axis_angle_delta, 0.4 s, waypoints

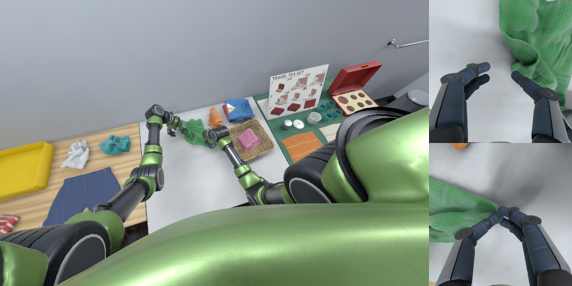R 492 -100 817, 0 0 -100, -83 -56 0, 0, tips 0 -9 145, 12 5 148, -12 4 147. L 615 83 852, 0 1 -100, -2 -100 -1, 36, tips 0 27 145, 12 -26 147, -12 -26 146. Base. Camera 94 -17 1682, 42 -12 -90, -27 -96 0

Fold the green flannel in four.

right position: 0.0 0.0 0.0; thumb: 0.0 2.8 -1.7; index: 0.0 -2.4 -1.5; middle: 0.0 -2.2 -1.3
left position: -0.5 -1.1 -0.2; rotation: 0.00 0.02 -1.00 6.7; gripper: 3.8; thumb: 0.0 0.1 0.0; index: 0.0 -0.1 0.0; middle: 0.0 -0.1 0.0
base: 0.0 0.0 0.0
